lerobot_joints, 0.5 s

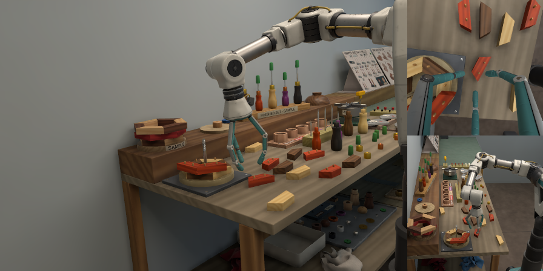R joints 102 25 -113 92 -81 80 94, 485 -59 74, -7 -14 -99, -87 49 -1, 59, tips 0 -36 200, 31 19 200, -30 18 199. Torso joints 383. Base. Camera -87 833 403, 62 -75 -22, -78 -62 -7
{"j1.pos": 101.5, "j2.pos": 24.7, "j3.pos": -113.2, "j4.pos": 92.2, "j5.pos": -81.0, "j6.pos": 79.9, "j7.pos": 93.7, "grip.pos": 34, "thumb_x.pos": 0.0, "thumb_y.pos": -36.0, "thumb_z.pos": 199.6, "index_x.pos": 30.9, "index_y.pos": 18.5, "index_z.pos": 199.8, "middle_x.pos": -30.4, "middle_y.pos": 18.3, "middle_z.pos": 199.0, "t1.pos": 383.3, "forward.pos": 0.0, "left.pos": 0.0, "turn_left.pos": 0.0}

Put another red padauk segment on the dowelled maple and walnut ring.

{"j1.pos": 100.1, "j2.pos": 27.5, "j3.pos": -114.8, "j4.pos": 97.3, "j5.pos": -84.0, "j6.pos": 77.7, "j7.pos": 94.5, "grip.pos": 34, "thumb_x.pos": 0.0, "thumb_y.pos": -36.0, "thumb_z.pos": 199.5, "index_x.pos": 30.9, "index_y.pos": 18.4, "index_z.pos": 199.9, "middle_x.pos": -30.3, "middle_y.pos": 18.4, "middle_z.pos": 198.9, "t1.pos": 383.3, "forward.pos": 0.0, "left.pos": 0.1, "turn_left.pos": 0.0}
